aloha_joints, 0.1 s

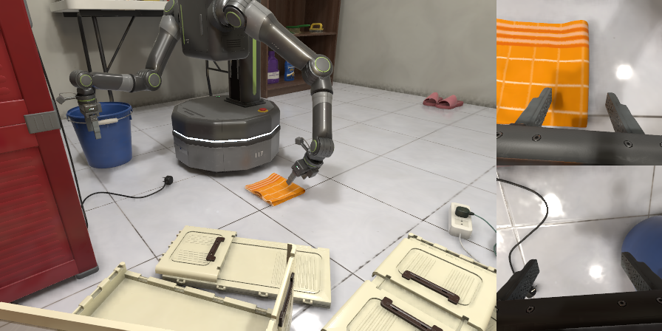R joints 37 -9 66 -5 -102 13, 581 -95 230, 0 0 -100, 0 -100 0, 110. L joints -39 43 61 95 -66 -154, -10 480 55, -3 -56 -83, -100 5 0, 72. Torso joints 164. Camera 820 1244 634, -55 -72 -42, -79 61 -1
[-0.672, 0.744, 1.061, 1.662, -1.154, -2.696, 0.65, 0.649, -0.154, 1.159, -0.079, -1.787, 0.224, 1.00, 0.164]

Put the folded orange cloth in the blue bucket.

[-0.641, 0.695, 1.021, 1.617, -1.142, -2.708, 0.65, 0.649, -0.155, 1.159, -0.079, -1.787, 0.225, 1.00, 0.164]
